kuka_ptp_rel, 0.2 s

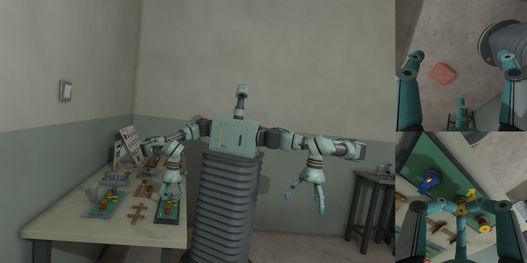R joints 63 34 -68 109 -155 128 157, 462 -153 45, 0 0 -100, 70 72 0, 19, tips 0 -17 131, 16 8 132, -15 9 131. L joints 74 90 -69 131 -125 114 -82, 301 423 150, 0 0 -100, 7 -100 0, 142, tips 0 82 147, 71 -41 147, -71 -41 147. Torso joints 342. Base. Camera 1314 367 488, -89 -43 -11, -44 89 11

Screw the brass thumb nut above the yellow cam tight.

R: GRIP(3.8)
R: SET_thumb({thumb_x 0.0, thumb_y -9.3, thumb_z 5.0})
R: SET_index({index_x 11.4, index_y 5.9, index_z 7.9})
R: SET_middle({middle_x -12.1, middle_y 6.0, middle_z 8.8})
